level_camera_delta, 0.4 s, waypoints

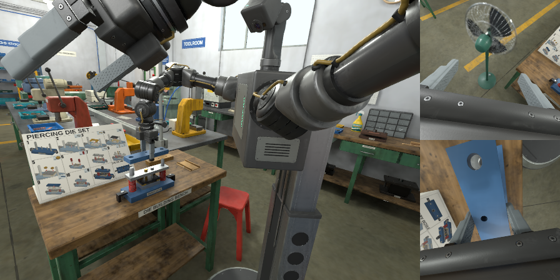R -268 350 866, 1 100 0, 76 0 -65, 56. L -170 6 256, -80 60 -3, 8 15 99, 110. Base. Camera 536, 2 29 96, 100 -6 0

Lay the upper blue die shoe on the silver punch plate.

R501510497500504500490 L502499500500500500500
